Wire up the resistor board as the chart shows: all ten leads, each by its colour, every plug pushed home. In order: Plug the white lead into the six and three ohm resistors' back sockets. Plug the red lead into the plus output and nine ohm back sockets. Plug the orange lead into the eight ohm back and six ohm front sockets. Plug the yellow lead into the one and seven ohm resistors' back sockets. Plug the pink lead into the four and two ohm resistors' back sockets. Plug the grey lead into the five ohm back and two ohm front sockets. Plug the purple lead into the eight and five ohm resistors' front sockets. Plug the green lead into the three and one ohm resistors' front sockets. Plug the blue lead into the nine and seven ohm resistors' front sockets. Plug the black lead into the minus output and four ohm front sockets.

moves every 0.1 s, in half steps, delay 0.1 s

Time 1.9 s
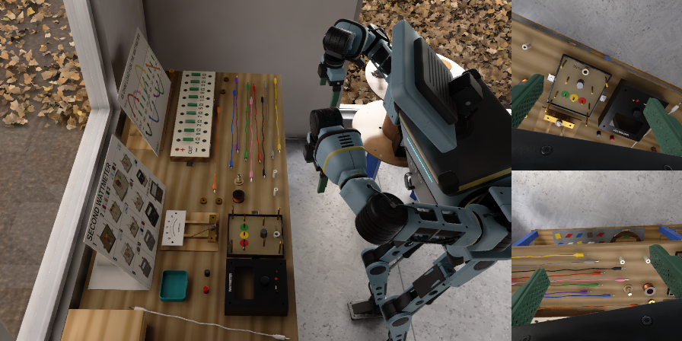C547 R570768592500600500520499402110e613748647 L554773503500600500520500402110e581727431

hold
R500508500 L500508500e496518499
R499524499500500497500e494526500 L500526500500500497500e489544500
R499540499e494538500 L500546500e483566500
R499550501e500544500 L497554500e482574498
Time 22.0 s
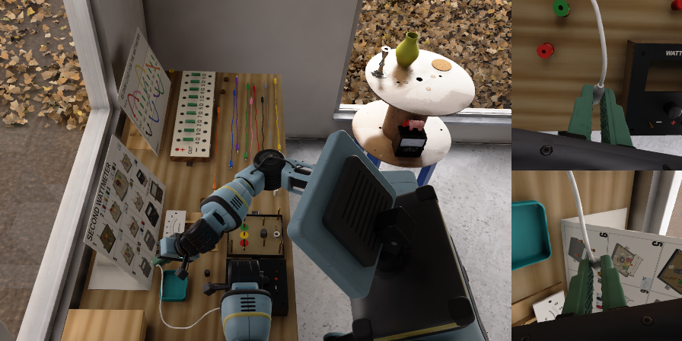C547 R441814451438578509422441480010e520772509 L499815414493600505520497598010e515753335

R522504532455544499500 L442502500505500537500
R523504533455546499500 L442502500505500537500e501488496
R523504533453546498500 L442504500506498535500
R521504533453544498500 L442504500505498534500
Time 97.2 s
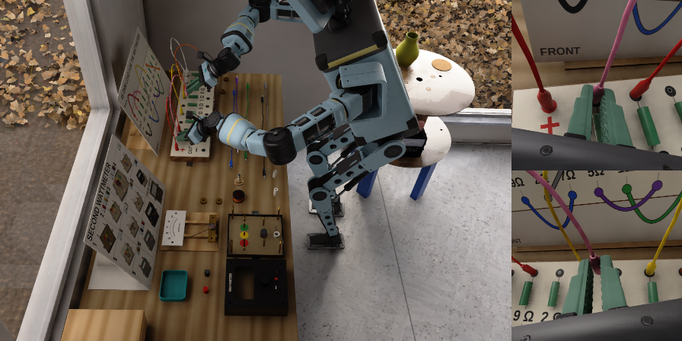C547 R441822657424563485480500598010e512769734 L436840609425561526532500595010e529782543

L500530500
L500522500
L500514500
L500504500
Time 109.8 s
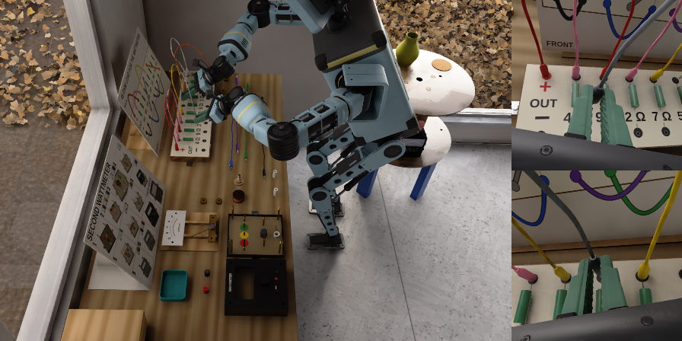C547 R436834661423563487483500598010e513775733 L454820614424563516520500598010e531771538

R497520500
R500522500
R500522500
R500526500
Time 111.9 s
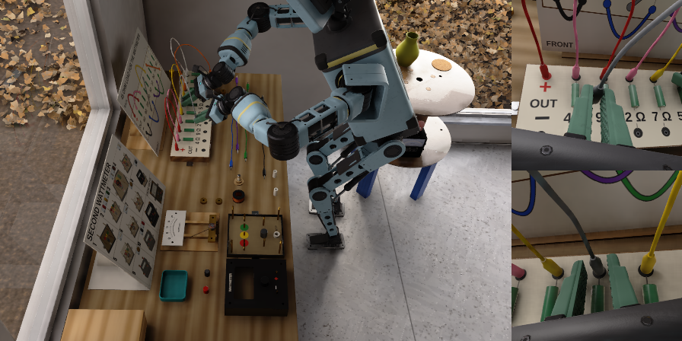C547 R436841661423563486483500598024e513779732 L454820614424563516520500598010e531771538

R504496501 L500500500
R523482506 L501492501500498500500
R544466511 L504484504500496500500
R565450521e506464550 L510482516500492500500
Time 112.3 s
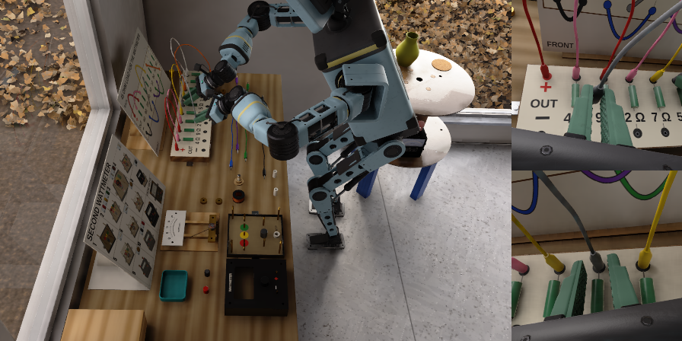C547 R439838662423563486483500598024e513778733 L454819614424563515519500598010e531770538

R579440530 L515488524500486500500
R587436539 L522498532500480500500
R587438544501498499500 L527508540500476500500
R584440547e526458564 L530518549500472500500
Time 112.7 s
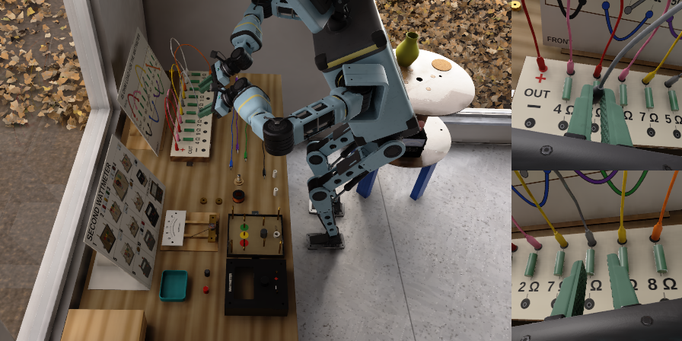C547 R456825668423562486482501598024e516771746 L458818620422563506507499600010e527771543

R584442550500498500500e531460567 L531528553500468500500
R584444553500498500500e537462570 L526542556500464500500
R578450552501498499500e538468563 L519556557500466500500
R554466539e529478542 L502556542500476500500
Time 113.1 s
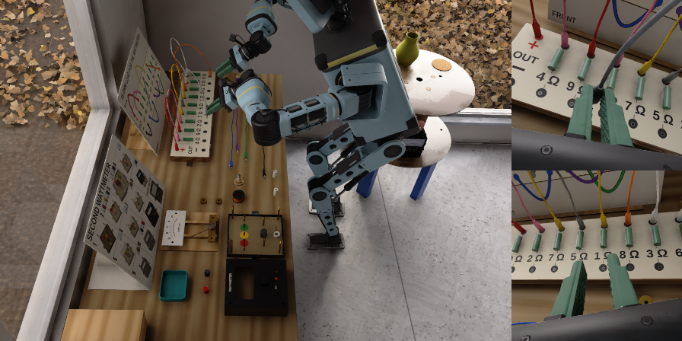C547 R474813679423562485481500598024e523763761 L464825631423563488483499599010e518777559

R528482520 L487548521500486500500
R511492506 L486528505
L493510501
hold
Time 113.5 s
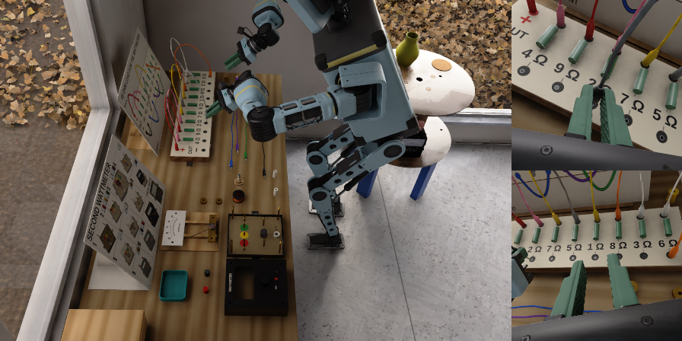C547 R480809683424563485480500598024e527759767 L463833636425563480474499597010e516784571

hold
hold
hold
hold
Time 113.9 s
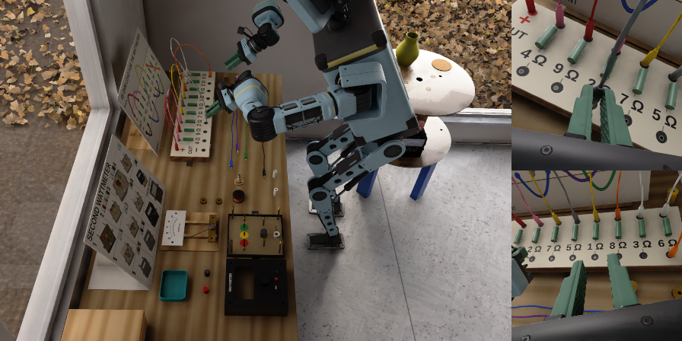C547 R480809683424563485480500598024e527759767 L463833636425563481474499597010e516784571

hold
hold
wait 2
L499506499
L496512499
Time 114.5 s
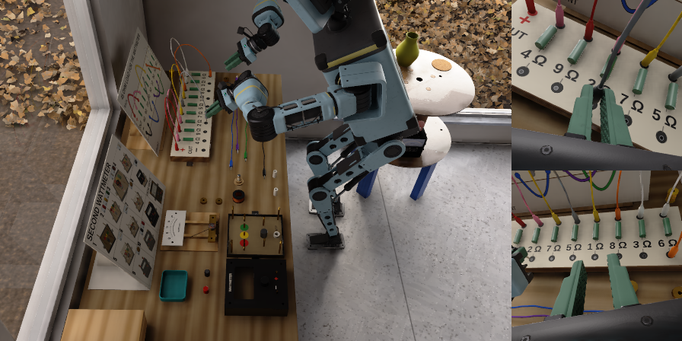C547 R480809683424563485480500598024e527759767 L463833636425563481474499597010e516783571

L497518500e499502504
L500520500
L500522500
L500522500
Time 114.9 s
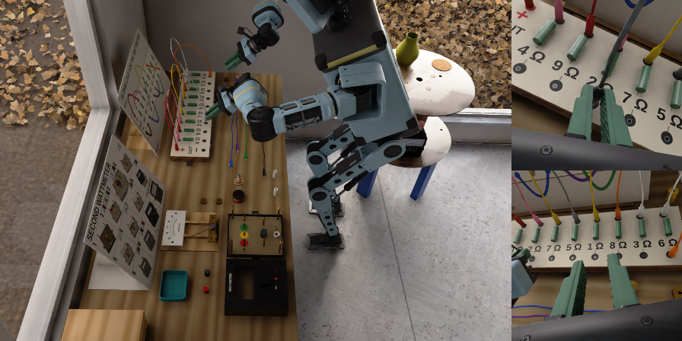C547 R480809683424563485480500598024e527760767 L462836636425563481475499597010e516784571

L500526500e501506504
R497502500 L499530499e498500507
L499532499e498498507
L499538499e498502507
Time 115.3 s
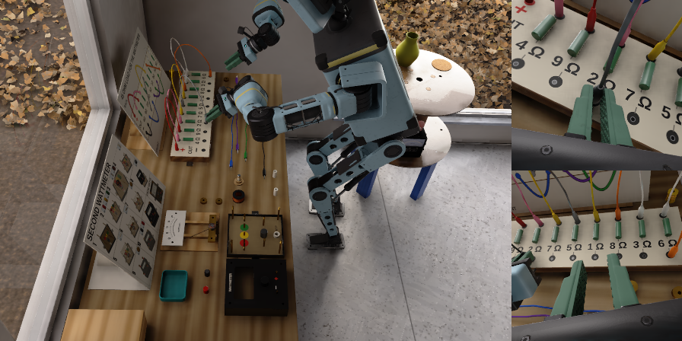C547 R480808683424563485480500598024e527759767 L462839636424562480474499597010e516785572

L499532499
hold
L500524500
L500518500
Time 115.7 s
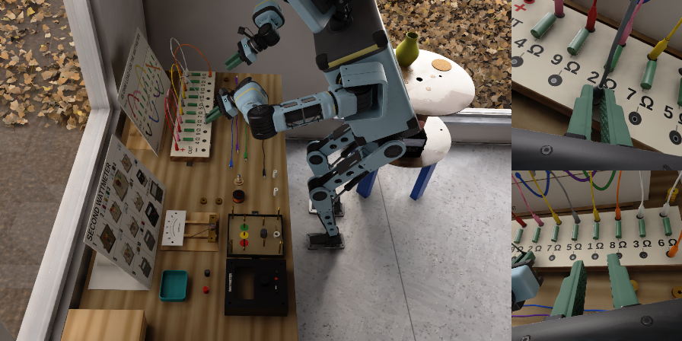C547 R480809683424563485480500598024e527760767 L462840636423560480474499597010e515784573

L500508500
L500498500
L500496500
hold
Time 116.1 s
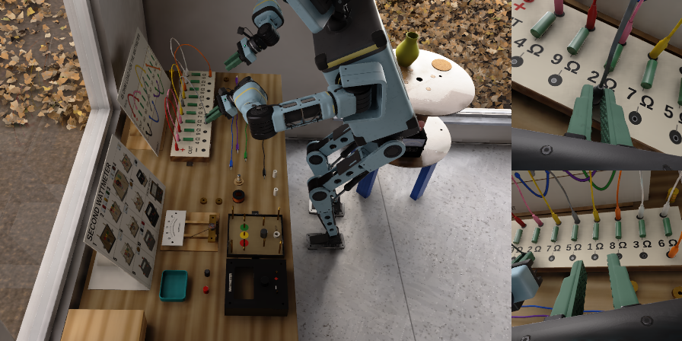C547 R479809683424563485480500598024e527760767 L462840636424562481474499597010e515783573

hold
hold
hold
hold
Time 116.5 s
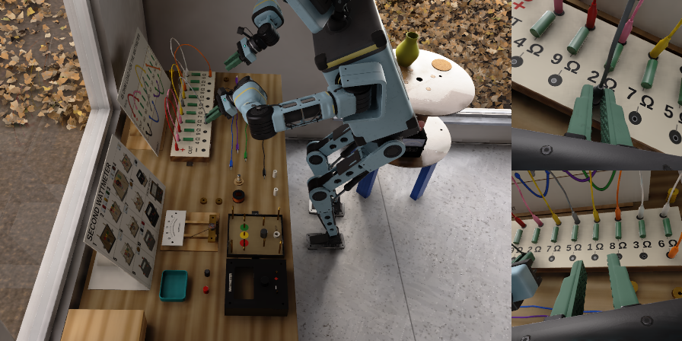C547 R479809683424563485480500598024e527759767 L462840635425563481475499597010e515783572

L500500500
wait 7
L500500500500500500510
L500500500500500500509
hold
hold
hold
hold
L503500500
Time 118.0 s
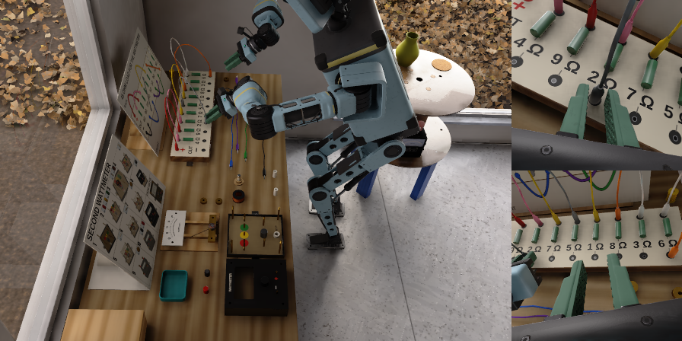C547 R479809683424563485480500598024e527759767 L462840635425563481474499597019e515783572

R501494504500498500500 L523484498496504496500
R503488511501498499500 L548464492492510489500
R505490523507494496500 L560458479482522476500
R508502531511490492500 L560466464474534464500
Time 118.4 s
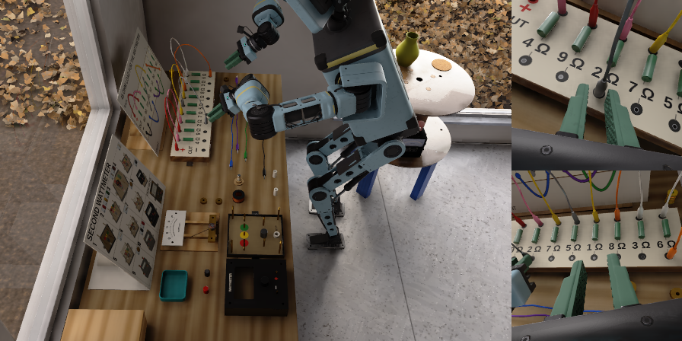C547 R480808684424563484480500598024e528759768 L467836635426565482478503598019e515781570

R509514536517486486500 L553478457470542457500
R509522536522482482500 L545488457467544454500e512444458
R509524530526480481500 L538494461467542454500
R511528529529476478500e508476503 L535496464468542456500e506474489
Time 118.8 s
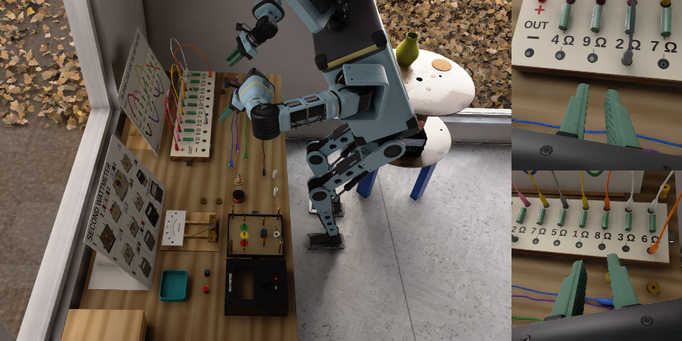C547 R482810691432572485469490595024e533756774 L478831626443580484510526596019e518770560

R511530529534474475500 L530500468468542456500e504472490
R512532527537472472500 L529500469468542456500e501468499
R512532524540468470500 L526500475468542456500e497472508
R515538524543466467500 L526506478468542456500e493484518
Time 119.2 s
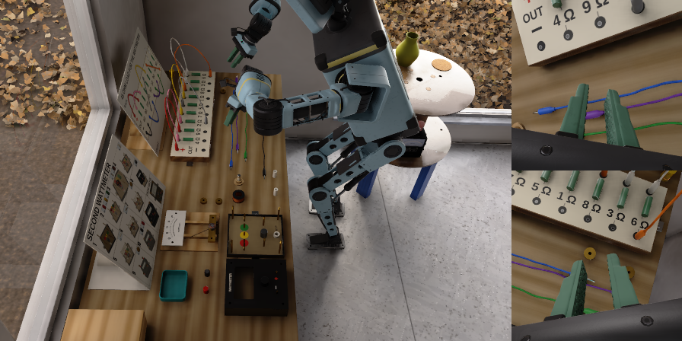C547 R484816697449586493449476583024e533750773 L485830619465591478549538579019e519762557

R514534523545464466500 L522504482470542457500
R512534521545464466500 L520506486471540458500
R511534520546462464500 L519508490470538460500
R512534519546462464500 L516508493472536463500
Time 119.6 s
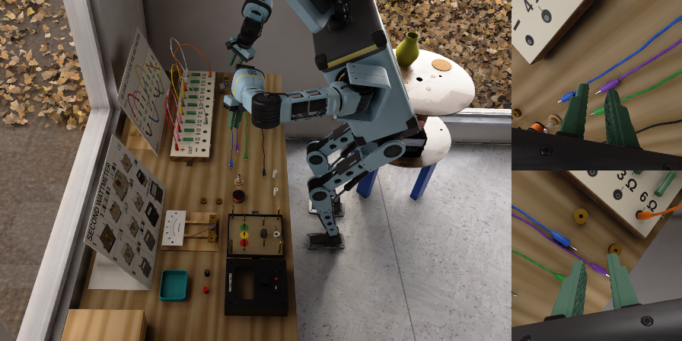C547 R487824702472595512423470557024e528747765 L490831615485592464580532550019e517760562

R512534519546464467500 L514512497475534466500
R511534517546464467500 L514514497477532467500e486488552
R508536517546462464500 L511520500477530470500e488488554
R507540519546462464500 L508522500478528471500e489502552
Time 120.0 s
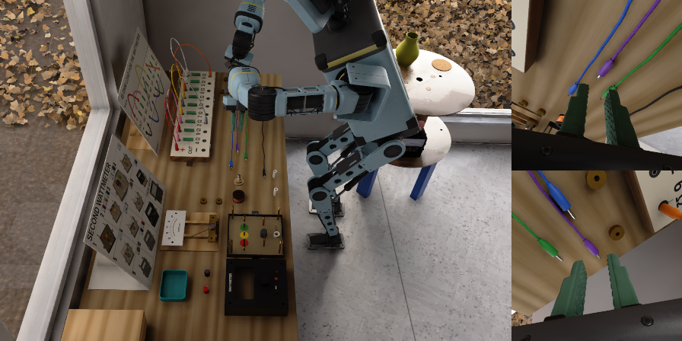C547 R490831706490592539405480524024e519748751 L493834614498586449596516522019e514760572

R505544517537470472500 L509532497483522477500
R503546514526480481500 L506538494489516486500
R501532510513488490500 L504528496495508491500
L501512499
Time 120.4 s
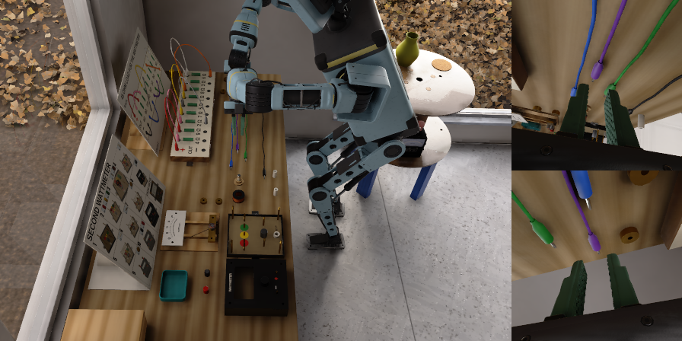C547 R491840709498579561400498499024e514754737 L495840613502578438600501504019e512762580

hold
hold
R500514508 L500514492
R498530516501502499500 L499528484500502503500
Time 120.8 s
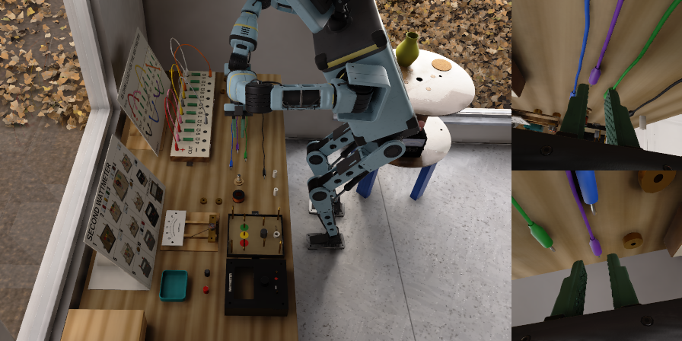C547 R491841710498578562400500497024e514755737 L495842613502578437600500503019e512763581

R498538521 L499536479
R497532520501500501500 L499532479
R500522514 L500524486
R500512506 L500512494
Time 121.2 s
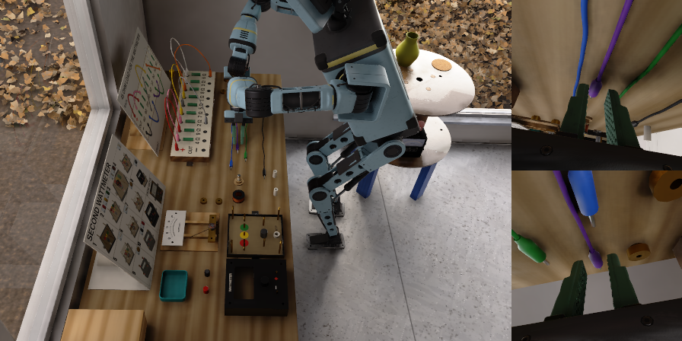C547 R491848714499577563400500497024e513760738 L495848609501578437600501502019e512767579

R501506501 L499506499
hold
hold
hold
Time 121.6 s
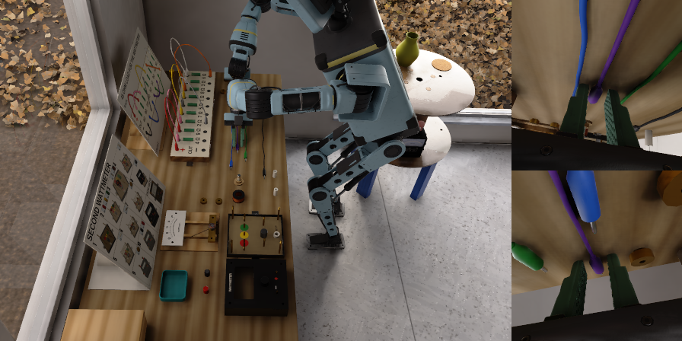C547 R491850715498577563400500497024e513760738 L495850608501578437600501502019e512768578

R499500499500500500476 L500502500500500500481
hold
hold
hold
hold
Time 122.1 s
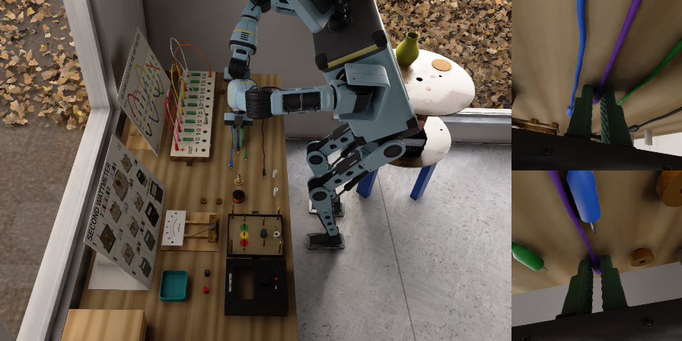C547 R491850715498577563400500497010e513760738 L495850609501578437600500502010e512768579

hold
R500484500 L499484499
R500452500 L500452500
R499420496493504504500 L500418506507496504500
R495402489481510510500 L498400516517486514500
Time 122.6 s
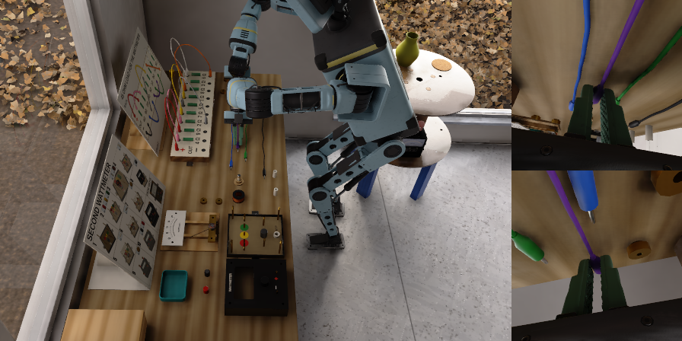C547 R491845715498577563400500497010e514758739 L495845608501578437600501502010e512765577

R489414480470518515500e527440549 L495408524528478523500
R482442473459524520500 L494436534536470529500
R478470466453526523500 L489462538540466533500
R475482466451526524500 L488476539540464536500
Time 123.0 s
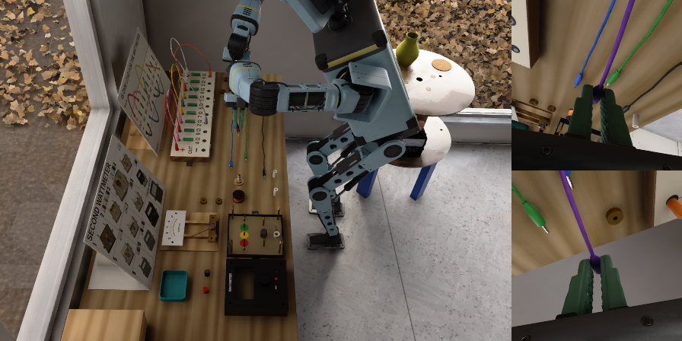C547 R488828710495589546401489510010e519746749 L494827613496588453597514519010e515754568

R475488466450528526500 L488480539543464536500
R477492467450528526500 L488484539545466538500
R475494466453526526500 L485486539543466536500e515500464
R472496465451526527500 L484488538543464536500
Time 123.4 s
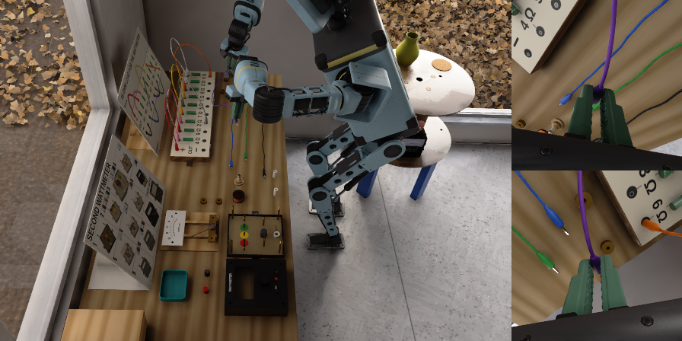C547 R483825703483598514409479536010e525748761 L492822622480596480582528549010e519753559

R471498467450526526500e527526546 L482490536542464538500
R470500468450528526500 L482490536543464539500
R468504470451526524500 L482490536543466536500
R465508470451526524500 L480492534543466536500
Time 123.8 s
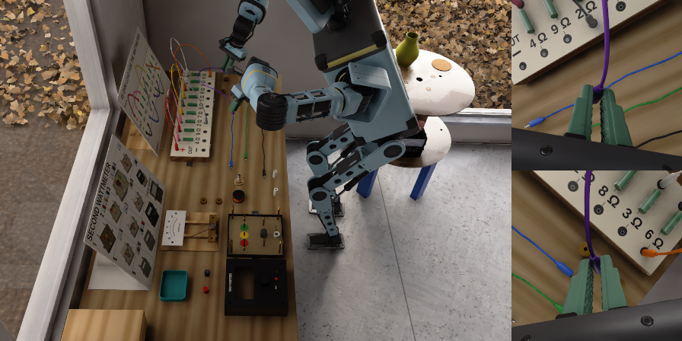C547 R477825696464592485424480561010e531754771 L488820630457590502558526577010e521756553

R462512470450526526500 L478496532543464536500
R457518472450526526500 L475498532543464536500
R454528478459524523500 L474502528536470532500
R455538485471516516500e497564489 L474508519525478523500
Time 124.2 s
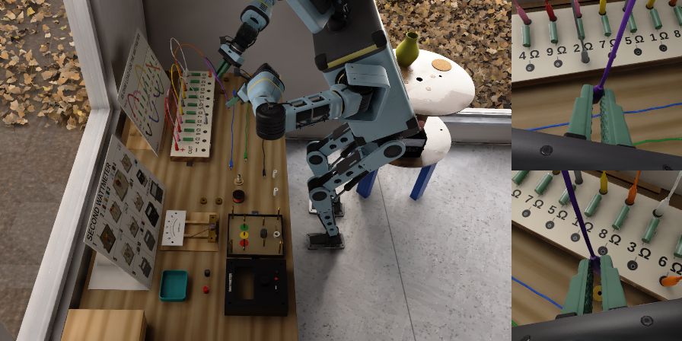C547 R469828689443574464440493580010e534767776 L484819637433573514530509595010e520765553

R466534491484508510500 L480510508512488513500
R483518497494504503500 L490506501506496506500
hold
hold
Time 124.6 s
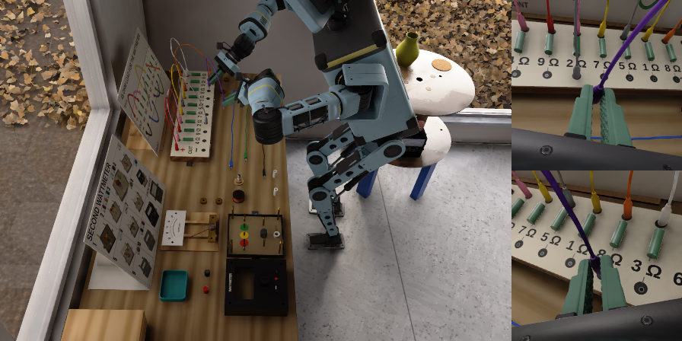C547 R462834687434563459447500585010e534777774 L480820640424563515519500598010e520772555

hold
R500502500
R499506499
R499512499
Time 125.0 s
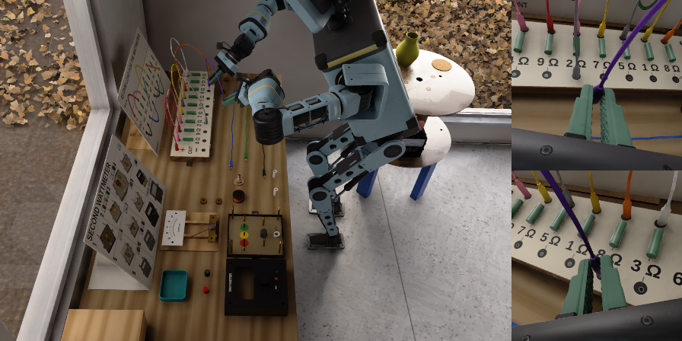C547 R462834687434563459448500585010e534777774 L480820640424563515520500598010e520772555

R499518499
R499520499
R500522500
R500522500
